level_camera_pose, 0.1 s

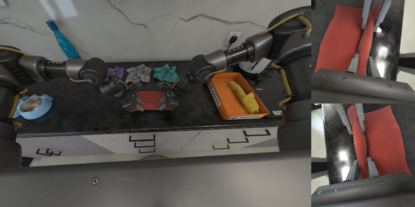R 29 499 318, -50 87 0, -5 -3 100, 26. L -78 498 314, 50 87 5, 5 3 -100, 26. Base. Head -3 56. Camera 527, 0 83 56, 100 0 0
R507625330450587500495497600026 L481624328550587505505503400026 B500500500 E500500

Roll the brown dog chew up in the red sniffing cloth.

R507625330451586487495512599022 L480625329550586492506488401022
